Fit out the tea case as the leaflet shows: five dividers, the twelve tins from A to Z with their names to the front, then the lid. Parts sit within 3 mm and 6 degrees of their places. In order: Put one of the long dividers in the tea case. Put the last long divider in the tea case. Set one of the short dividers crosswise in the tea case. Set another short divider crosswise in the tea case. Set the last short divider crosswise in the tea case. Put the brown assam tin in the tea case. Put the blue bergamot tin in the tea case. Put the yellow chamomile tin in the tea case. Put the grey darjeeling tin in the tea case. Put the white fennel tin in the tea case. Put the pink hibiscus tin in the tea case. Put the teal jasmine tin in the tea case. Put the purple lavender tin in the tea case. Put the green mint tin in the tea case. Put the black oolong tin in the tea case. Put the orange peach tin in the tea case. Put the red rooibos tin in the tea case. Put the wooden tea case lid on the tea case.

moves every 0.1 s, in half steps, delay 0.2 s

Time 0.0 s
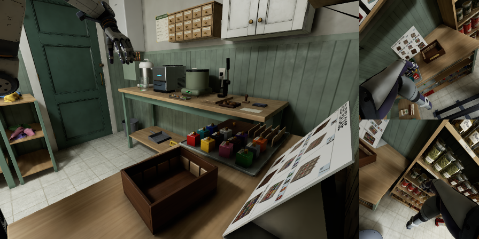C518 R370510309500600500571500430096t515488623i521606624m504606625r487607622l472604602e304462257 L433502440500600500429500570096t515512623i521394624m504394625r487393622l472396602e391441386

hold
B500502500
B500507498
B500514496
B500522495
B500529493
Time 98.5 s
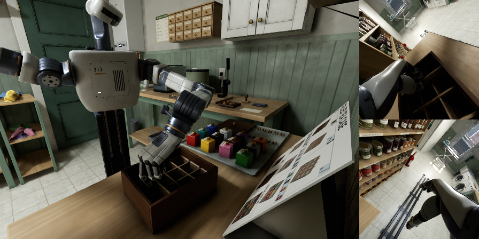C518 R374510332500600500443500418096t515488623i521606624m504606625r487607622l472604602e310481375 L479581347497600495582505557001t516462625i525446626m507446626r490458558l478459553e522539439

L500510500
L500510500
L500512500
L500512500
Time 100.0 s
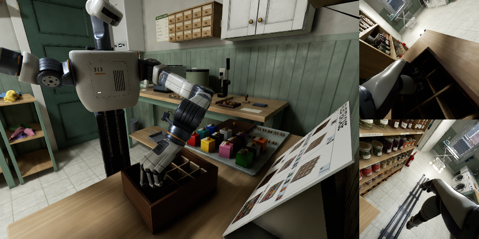C518 R374510332500600500443500418096t515488623i521606624m504606625r487607622l472604602e310481375 L479585347497600495582505557001t516462625i525446626m507446626r490458558l478459553e522541439

Lt500501500i500499500m500499500
Lt500503500i500497500m500497500
Lt500505500i500495500m500495500
Lt500507499i499492499m500493499r500501502l500501502
Lt499504499i499495499r501503503l500501504
Lt499501500i500498500m500498500r500501506
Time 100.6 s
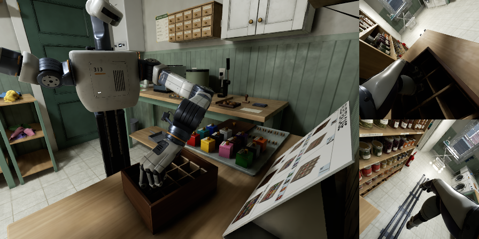C518 R374510332500600500443500418096t515488623i521606624m504606625r487607622l472604602e310481375 L479586347497600495582505557011t516467625i524440626m507441626r490458558l478459553e522541439

Lt500499500i500501500l501501504
L500484500l501501503
L500462500r500500502
L500430500t500499500r500500502
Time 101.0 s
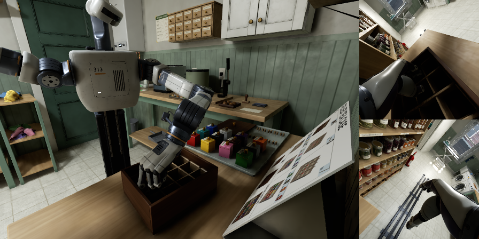C518 R374510332500600500443500418096t515488623i521606624m504606625r487607622l472604602e310481375 L479585347497600495582505557014t515468625i524439626m507439626r490459564l478460558e522541439

L500406500l500500501
L500414500
L500444500
L500476500
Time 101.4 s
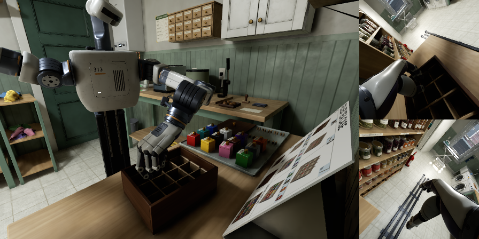C518 R374509332500600500443500418096t515488623i521606624m504606625r487607622l472604602e310481375 L479569347497600495582505557013t515467625i524439626m507439626r490460566l478461559e523534438

L501490499
hold
hold
hold
Lt500503500i500496501m499502498
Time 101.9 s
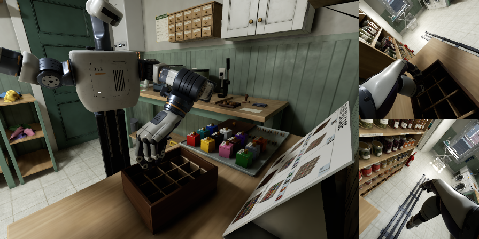C518 R374509332500600500443500418096t515488623i521606624m504606625r487607622l472604602e310481375 L479566347497600495582505557013t515467625i524439626m507439626r490460566l478461560e523533437

Lt499515502i498482503m498511488
Lt499531502i496468502m499518470
Lt500536499i493464497m500515461
Lt501530496i494474495m501505465
Li495487496m501499480
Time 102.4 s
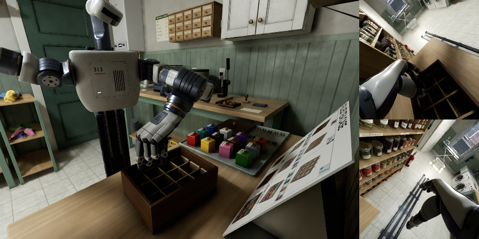C518 R374510332500600500443500418096t515488623i521606624m504606625r487607622l472604602e310481375 L479566347497600495582505557048t514495627i520407628m505457596r490460566l478461560e523533437

Lm501499491
Lt500503499
hold
L503500503t500485501i500511501
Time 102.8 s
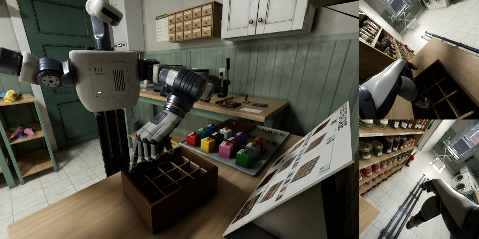C518 R374510332500600500443500418096t515488623i521606624m504606625r487607622l472604602e310481375 L479566347497600495582505557071t515512623i515395624m507457575r490460566l478461560e523533437

L512500511500496500500t500483502
L527500523500492500500t500485501i500513501e525496529
L545500540500488500500t500488500i500513500e538496550
L562500554501484499500t500488500i500513500e544500567
L575500569503480500500t500487500i500512500e549500582
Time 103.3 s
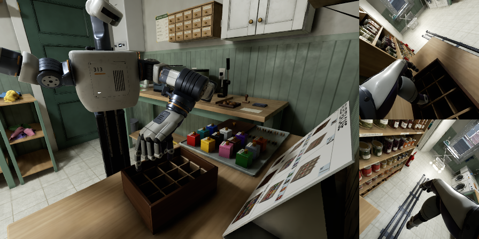C518 R373510332500600500443500418096t515488623i521606624m504606625r487607622l472604602e310481375 L483566350498600495580505560047t515495625i515408625m507457575r490460566l478461560e528532443

L584500574503478500500t500489500i500512500e549498594
L585498576501476501500t500491500i500512500e545494598
L585500576503478500500t500492500i500512500
L584500574503478500500t500493500i500505500
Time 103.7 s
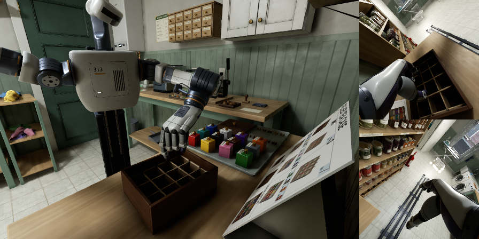C518 R374510332500600500443500418096t515488623i521606624m504606625r487607622l472604602e310481375 L498566364499600496571504570024t515480625i515425625m507457575r490460566l478461560e537532461

L585500576503478500500t500496500i500504500
L585500576503476500500t500499499
L585500576503476500500t500495499i501507499m500500498r500500499l501500499
L585500576503478500500t500498499i500502499m500500499r500500501l501500500
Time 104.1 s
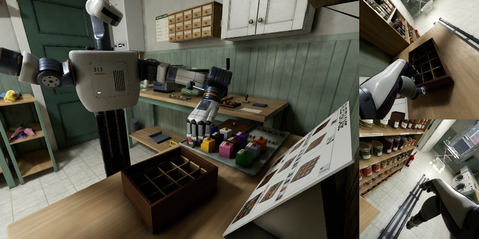C518 R374510332500600500443500418096t515488623i521606624m504606625r487607622l472604602e310481375 L515566379499600497559503581013t515473625i515433625m507457575r490460566l478461560e543531480

L584500574503478500500t500494499i500505499m500500498r500500499l501500499e503478586
L584502574503478500500t499501501i499497501m499500501r500500501l500500501e501472583
L584504574503478500500
L585510576503476500500
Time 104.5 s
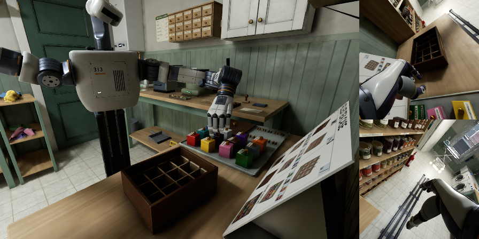C518 R374509332500600500443500418096t515488623i521606624m504606625r487607622l472604602e310481375 L532565394500600498545502589006t516469623i515438625m507457573r490460565l479461559e544526498

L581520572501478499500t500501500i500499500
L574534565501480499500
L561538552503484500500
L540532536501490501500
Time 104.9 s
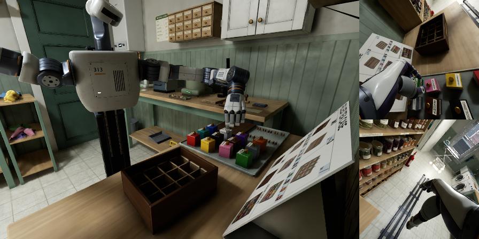C518 R374509332500600500443500418096t515488623i521606624m504606625r487607622l472604602e310481375 L549568409500600499530501595011t515472625i515435626m506457574r490460566l479461560e542523512

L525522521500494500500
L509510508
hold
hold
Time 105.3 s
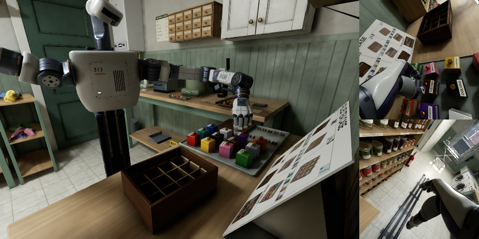C518 R374510332500600500443500418096t515488623i521606624m504606625r487607622l472604602e310481375 L557574416500600500524500597011t515472624i515435626m506457574r490460566l479461560e541522516

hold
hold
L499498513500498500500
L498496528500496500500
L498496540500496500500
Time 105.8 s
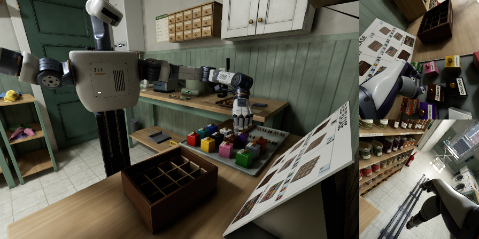C518 R374510332500600500443500418096t515488623i521606624m504606625r487607622l472604602e310481375 L557574416500600500523500597011t515472624i515435626m506457574r490460566l479461560e540522517

L498498537500496500500
L499500524
L500504508
L500506500
